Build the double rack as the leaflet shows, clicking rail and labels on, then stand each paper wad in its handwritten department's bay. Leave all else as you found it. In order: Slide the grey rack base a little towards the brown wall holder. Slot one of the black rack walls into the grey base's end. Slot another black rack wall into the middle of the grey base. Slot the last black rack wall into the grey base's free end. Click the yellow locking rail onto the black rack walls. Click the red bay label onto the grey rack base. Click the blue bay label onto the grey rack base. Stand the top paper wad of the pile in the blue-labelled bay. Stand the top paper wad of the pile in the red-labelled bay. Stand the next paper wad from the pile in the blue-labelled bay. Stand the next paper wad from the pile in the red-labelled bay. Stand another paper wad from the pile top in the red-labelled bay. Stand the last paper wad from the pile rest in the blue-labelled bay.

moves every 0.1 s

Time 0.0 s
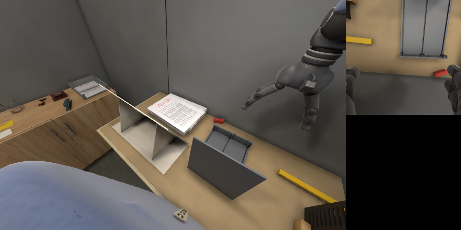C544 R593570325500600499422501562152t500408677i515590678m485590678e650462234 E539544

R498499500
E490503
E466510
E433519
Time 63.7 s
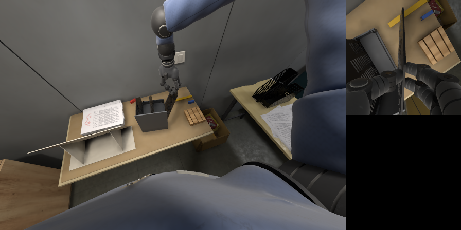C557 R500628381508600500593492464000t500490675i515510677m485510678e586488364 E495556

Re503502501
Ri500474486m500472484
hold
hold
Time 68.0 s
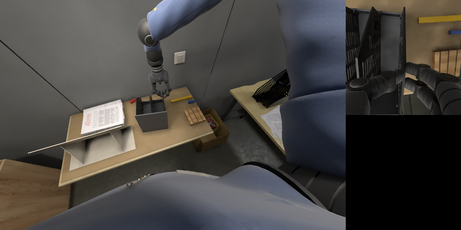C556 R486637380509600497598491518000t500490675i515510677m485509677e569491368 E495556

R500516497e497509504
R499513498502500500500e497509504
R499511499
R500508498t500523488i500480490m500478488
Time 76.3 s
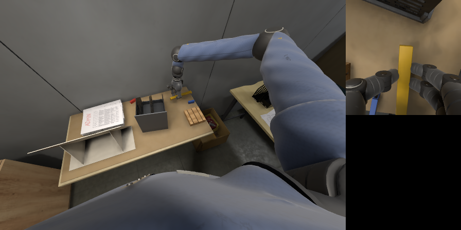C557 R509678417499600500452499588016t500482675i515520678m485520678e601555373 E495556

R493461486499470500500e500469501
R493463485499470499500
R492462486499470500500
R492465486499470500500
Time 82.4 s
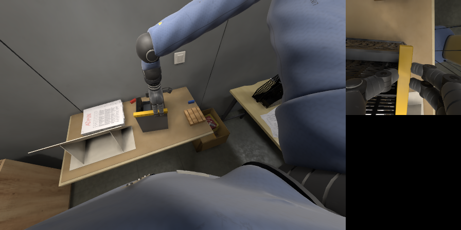C556 R481639351501600495518495402016t500482675i515520678m485519677e576507374 E495556

R499511499t500533482i500472488m500473488
R500513499
R500513499
hold
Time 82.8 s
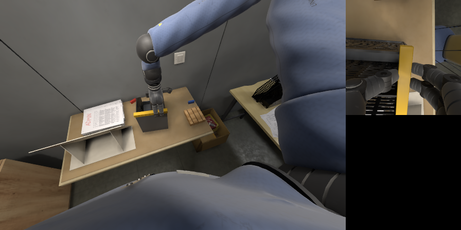C556 R481640352501600496518495402015t500482675i515520677m485520677e575508374 E495556

hold
R500507499
R500502499
R500499498
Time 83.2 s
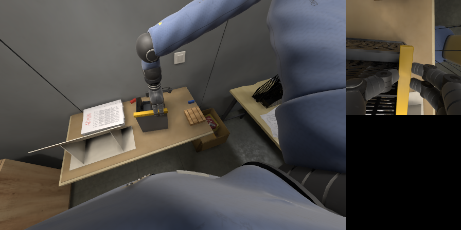C556 R481639351501600495518495402016t500482675i515520678m485520677e576507374 E495556

R500496498501500501500
R500496498
hold
R499496499
hold
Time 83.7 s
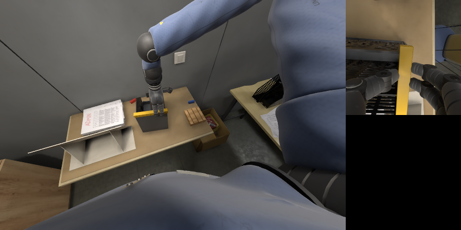C556 R482639351500600496518496402016t500482675i515520678m485520678e577507373 E495556

R499497499t500525488i500478492m500478492
R499498499t500509497i500492498m500492498
R499500499t500499500i500501500m500501500
Rt500498500i500502500m500502500
Rt500497500i500503500m500503500
Rt500497500i500504500m500504500
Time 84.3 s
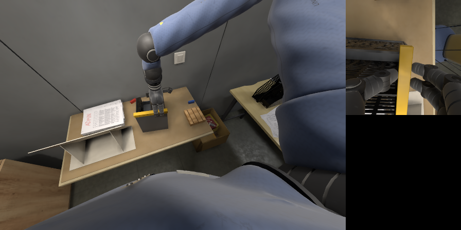C556 R481639351500600496518496402022t500479676i515523678m485523678e577507373 E495556

R499497499t500493500i500505499m500506499
R499486499i500504500m500504500
R497474500500501499500t500495501e503483494
R487470509501504500500t500489500i500509500m500509500e496479493
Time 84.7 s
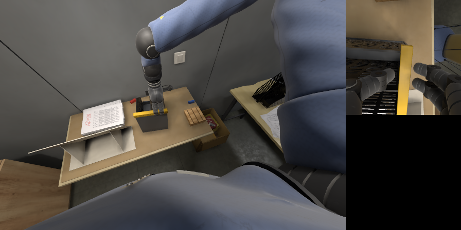C557 R481633351500600496517496402033t500473676i515528678m485528678e577503372 E495556

R475472520502507500500t500481501i500517500m500517500
R465477530503509500500t500482500i500517500m500517500
R458481538503512501500m500511500
R455488541503513502500i500505500
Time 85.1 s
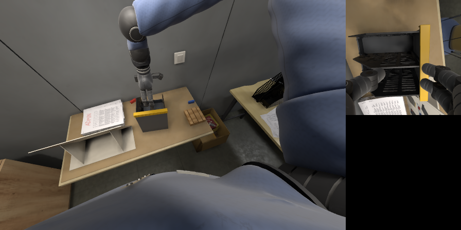C556 R467623365499600499503499400067t500454676i515544678m485544678e568498371 E495556

R455495542504513502500t500499500e465503502
R455503541505513502500
R455509540505513502500
R457519539505513502500
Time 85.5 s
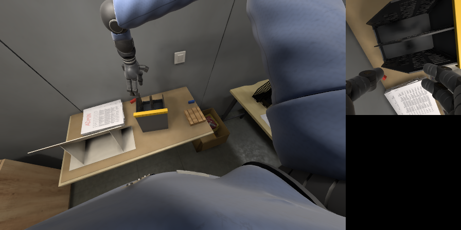C556 R448623383497600504484504401070t500453676i515545678m485545678e551501372 E495556

R460527537505514503500
R464537533505514503500e467534506
R470545528504513503500e470538506
R474551523504513504500e475543506
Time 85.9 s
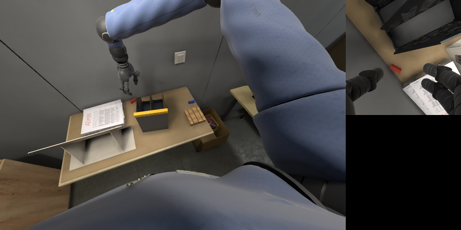C557 R432639399496599510463507407070t500453676i515545678m485545678e536515374 E495556

R478555520505513504500e478546505
R479557518505513504500e477548503
R480555517505512504500
R481553516504511503500
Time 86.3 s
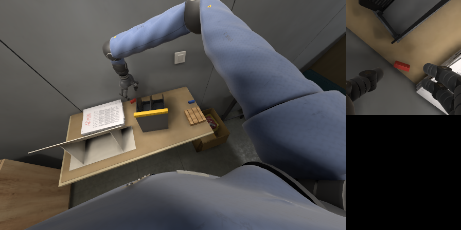C557 R422663408493599516445510417070t500453676i515545678m485545678e525534375 E495556

R483547514504510503500
R488534510503508503500
R493520505502505502500
R498508502
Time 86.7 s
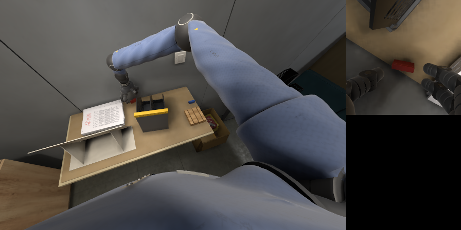C557 R417679414493598520435510424070t500453676i515545678m485545678e519548374 E495556

hold
R500499498
hold
R499501499
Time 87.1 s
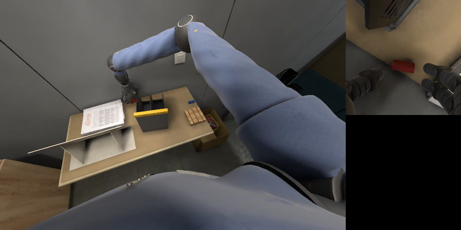C557 R417679414492598520435510424070t500453676i515545678m485545678e519548374 E495556

R500509501498500500500
R500516502496501500500e492516498
R500519503496501500500e490516497
R499518502497501500500t500504500i500496500m500496500
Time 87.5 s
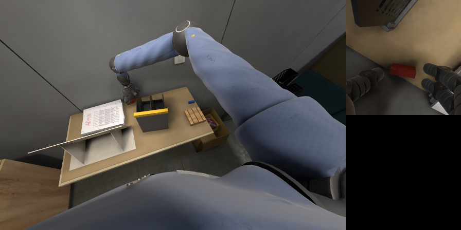C557 R417686415493599516435507425070t500453676i515545678m485545678e516553373 E495556

R499515501t500505500i500495500m500495500
R500510500t500505500i500495500m500495500
R500505499t500505500i500495500m500495500
Rt500505500i500495500m500495500
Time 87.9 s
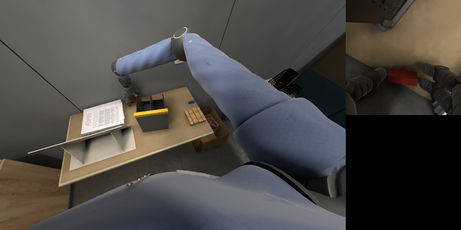C557 R416691415493599514434506425060t500458677i515540678m485540678e515557373 E495556

Rt500505500i500495500m500495500
Rt500505500i500495500m500495500
Rt500501500i500495500m500499500
Rt500499500i500495500
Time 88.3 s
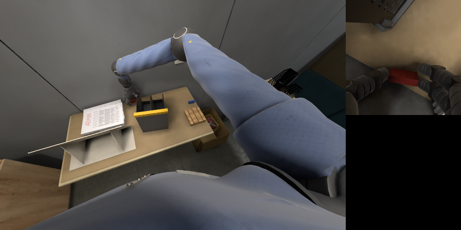C557 R416691415493599514434506425051t500462677i515535678m485537678e515557373 E495556

Ri500495500
Ri500495500
Ri500495500
Ri500495500
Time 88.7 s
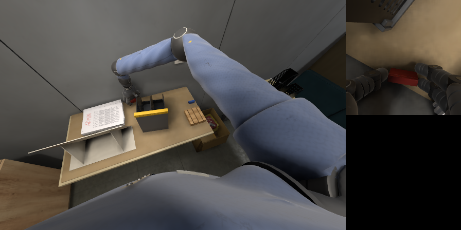C557 R416691415493599514434506425050t500461677i515529678m485537678e515557373 E495556

Ri500495500
Ri500495500
Ri500495500
Ri500495500
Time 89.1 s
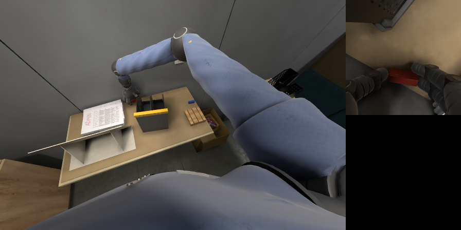C557 R416691415493599514434506425047t500461677i515523678m485537678e515557373 E495556

Ri500495500
Ri500495500
Ri500495500
Ri500495500
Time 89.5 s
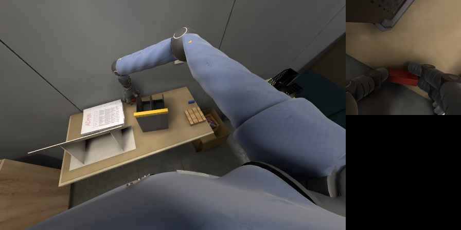C557 R416691415493599514434506425044t500461677i515517678m485537678e515557373 E495556

Ri500495500
Ri500495500
Ri500494500
Ri500494500
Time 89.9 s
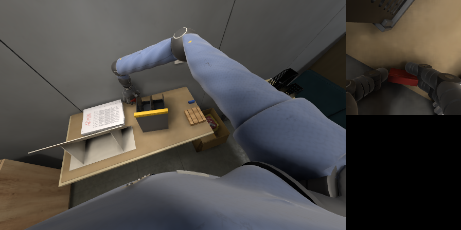C557 R416691415493599514434506425041t500461677i515512678m485537678e515557373 E495556

Rt500501500i500499500
Rt500505499i500498498m500496499
Rt500509498i500497497m500493498
R501498500t500510498i500495497m500492498
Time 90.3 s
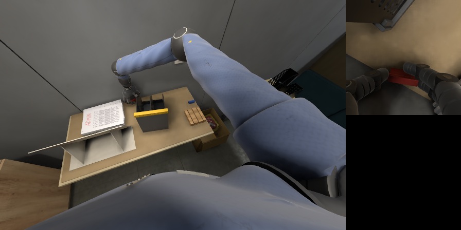C557 R416691415493599514434506425037t500463676i515508677m485537678e515557373 E495556

Rm500491498
R500499499i500497499m500490498
Ri500498500
Rt500508498i500498500m500489498
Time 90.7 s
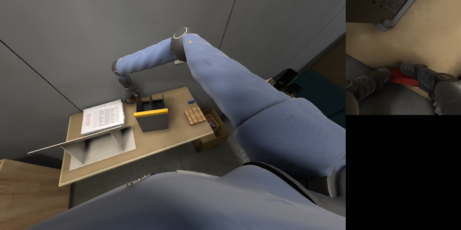C557 R417691416493599514434506425034t500465676i515504675m485537678e515557373 E495556

R500491498
R501478497
R506462498500501499500
R515449500500503499500e517468506
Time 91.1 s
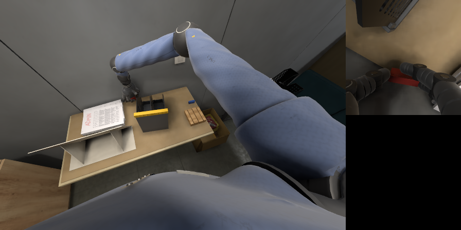C557 R418682415493599515434507425033t500465676i515503675m485537678e518551374 E495556

R525445502500506500500e527463507
R537448504499508500500
R547460506499508500500
R557475509499508500500
